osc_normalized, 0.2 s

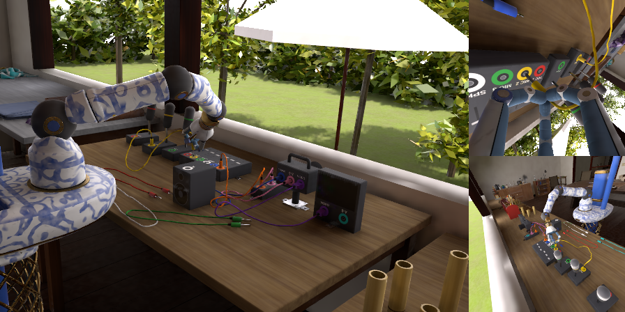R 682 194 870, 19 73 -66, 15 64 75, 1, tips 0 -9 130, 8 1 134, -9 1 133. Base. Camera -415 -1159 1376, 67 68 -31, 72 -69 5

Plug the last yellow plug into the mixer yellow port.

[0.007, 0.007, -0.016, 0.000, 0.000, 0.000, 1.00, 0.000, 0.000, 0.000, 0.000, 0.000, 0.000, 0.000, 0.000, 0.000, 0.000, 0.000, 0.000]
